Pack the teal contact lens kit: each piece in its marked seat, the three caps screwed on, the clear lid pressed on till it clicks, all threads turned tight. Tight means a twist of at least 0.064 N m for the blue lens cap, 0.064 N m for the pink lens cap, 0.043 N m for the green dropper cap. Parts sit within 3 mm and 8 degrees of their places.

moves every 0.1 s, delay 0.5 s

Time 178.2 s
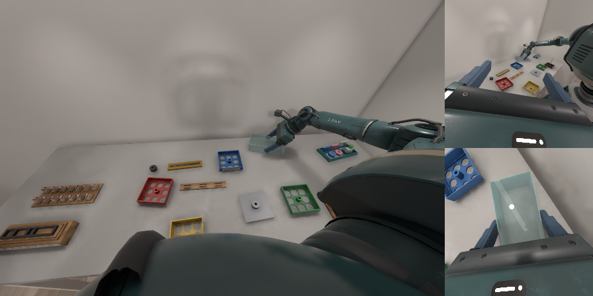C545 R551630382446583515527500596080e605559307 L394553262573507568568506427110e396595183 E475545

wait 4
R500492500
R502483500500502500500
R512476501500513500500
R524476501500525500500
R534480501500533500500
R538484501500537500500
R541487501500538500500
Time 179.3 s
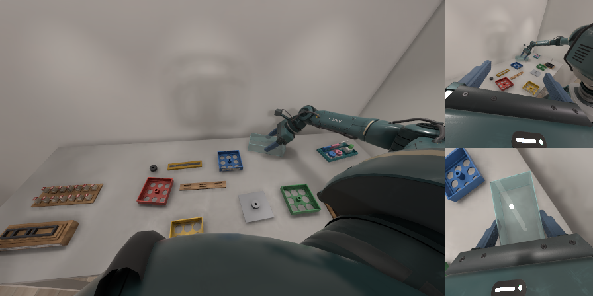C545 R551627382446583515527500596080e605558307 L394553262573507568568506427110e396595182 E475545

R543489500500538501500
R544491499500539501500
R544492498500539500500
R544493498500539500500
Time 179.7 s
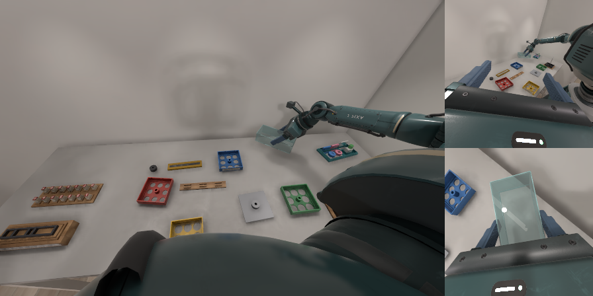C545 R562619383455583534561500580080e612549300 L394553262573507568568506427110e396595183 E475545

R545493498500539500500
R546494497500540500500
R545495496500539501500
R545496495500539501500
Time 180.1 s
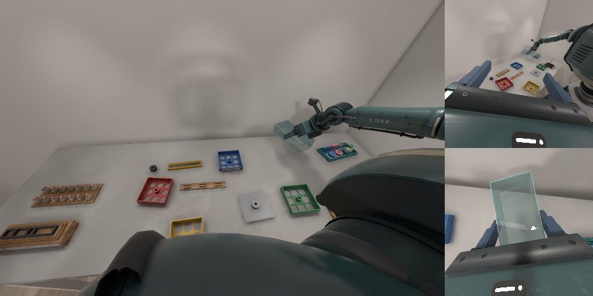C545 R580614382480583553593500536080e618538291 L394553262573507568568506427110e396595183 E475545

R545497494500539500500
R545498493500539500500
R544499492500539500500
R542500492500538500500
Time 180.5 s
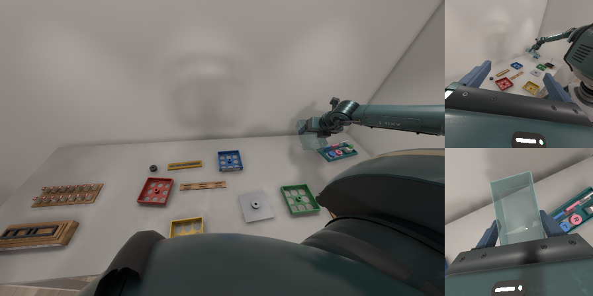C545 R599612381511583555598500480080e619534288 L394553262573507568568506427110e396595183 E475545

R539501492500535500500
R533505493500528500500
R526509495500519500500
R514512497500509500500
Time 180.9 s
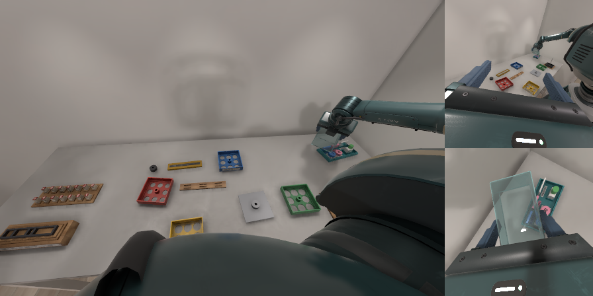C545 R618610378539583541572500431080e619536289 L394553262573507568568506427110e396595182 E475545

R505511499
R501507500
R500503500500500500500
hold
